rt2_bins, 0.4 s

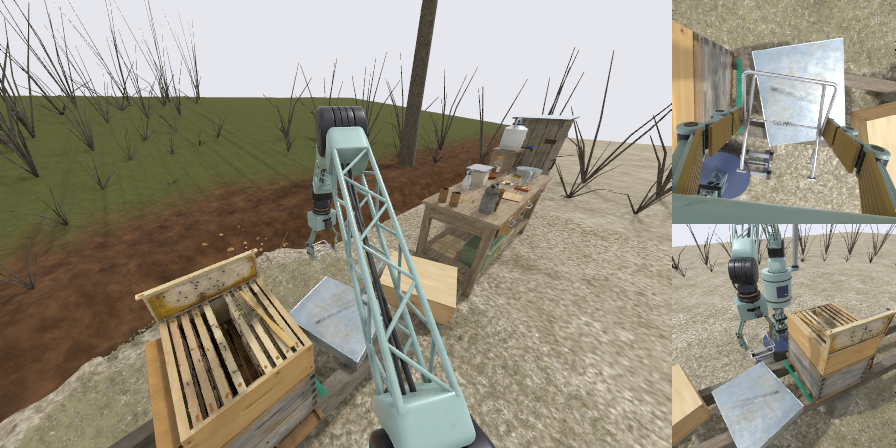R 836 -427 1027, 0 0 -100, 1 -100 0, 130. Base. Camera 49 150 1736, 67 -57 -49, -65 -76 0

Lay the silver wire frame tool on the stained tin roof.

0 128 128 128 128 127 128 78 128 116 128
